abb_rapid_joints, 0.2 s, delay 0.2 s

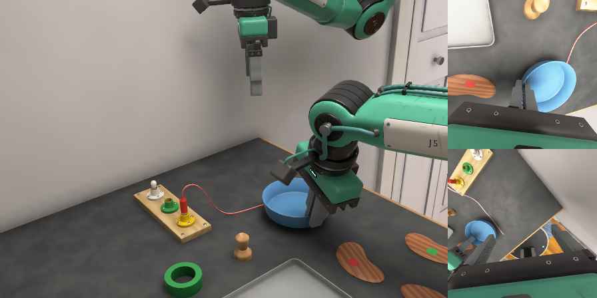R joints 35 5 -37 91 26 -115 42, 575 -48 1039, 0 0 -100, 0 -100 0, 110. L joints 19 36 -47 98 45 -71 61, 500 183 875, 11 -26 -96, 35 -89 28, 4. Torso joints 871. Camera 633 797 1307, 1 -90 -44, -100 2 -6
T_ROB_R: MoveAbsJ [34.6,4.8,-37.5,90.6,26.1,-114.7,41.9], vmax, fine, tool0;
T_ROB_R: g_MoveTo 110.0;
T_ROB_L: MoveAbsJ [18.9,35.7,-46.6,97.5,45.5,-70.9,61.5], vmax, fine, tool0;
T_ROB_L: g_MoveTo 3.6;
Set_torso [871.2];

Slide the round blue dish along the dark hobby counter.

T_ROB_R: MoveAbsJ [34.6,4.9,-37.5,90.6,26.1,-114.7,41.9], vmax, fine, tool0;
T_ROB_L: MoveAbsJ [18.8,36.2,-47.1,96.6,45.5,-70.4,61.2], vmax, fine, tool0;
T_ROB_L: g_MoveTo 0.3;
